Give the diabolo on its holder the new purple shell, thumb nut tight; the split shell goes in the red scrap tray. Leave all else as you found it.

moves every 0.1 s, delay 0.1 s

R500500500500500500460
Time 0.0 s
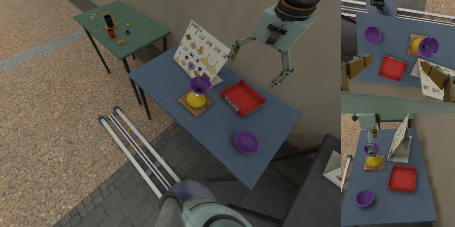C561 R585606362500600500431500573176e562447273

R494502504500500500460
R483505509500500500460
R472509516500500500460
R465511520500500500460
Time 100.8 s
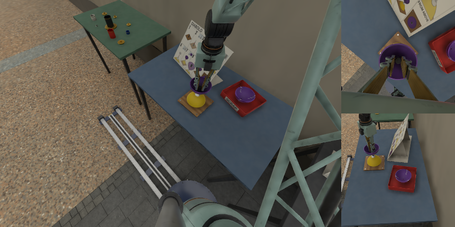C561 R544649384500600500599500484024e545471312

R500500500500506500500
R500500500500521500500
R500500500500535500500
R500500500500541500500
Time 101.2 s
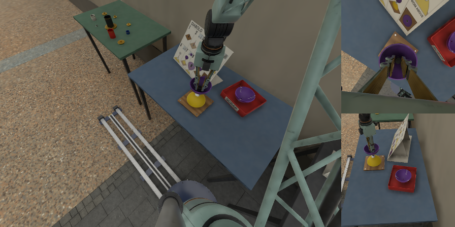C561 R544649384500600500590500457023e545471312

R500500500500542500500
R500500500500541500500
R500500500500541500500
R500500500500542500500
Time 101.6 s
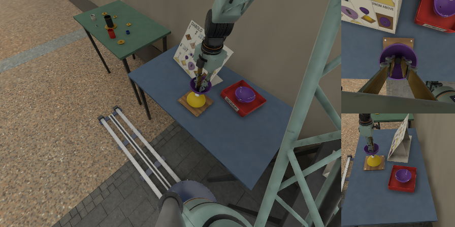C561 R544649384500600500548500412023e545471312

R500500500500542500500
R500500500500542500500
R500500500500541500500
R500500500500541500500
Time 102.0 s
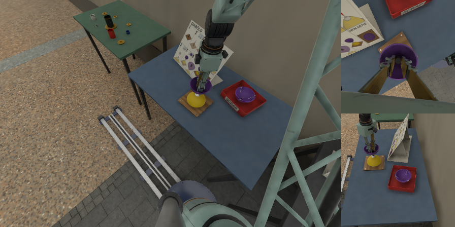C561 R544649384500600500487500401023e545471313

R500500500500542500500
R500500500500542499500
R500500500500541499500
R500500500500541500500
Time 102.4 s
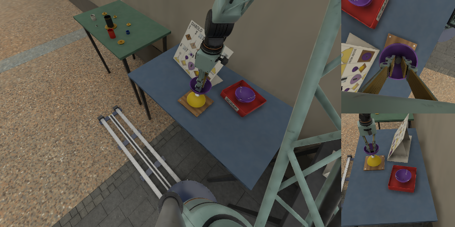C561 R544649384500600500432500427023e545471312

R501500500500542500500
R501500500500542500500
R500500500500542499500
R500500500500541499500
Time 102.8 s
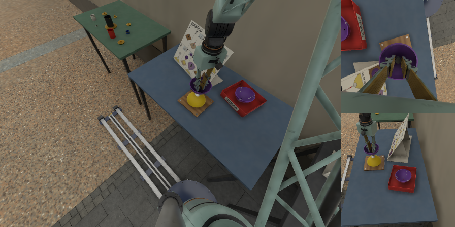C561 R544649384499600500404499474023e545471312

R500500500500541500500
R501500500500542500500
R501501500500542500500
R500501500500541499500
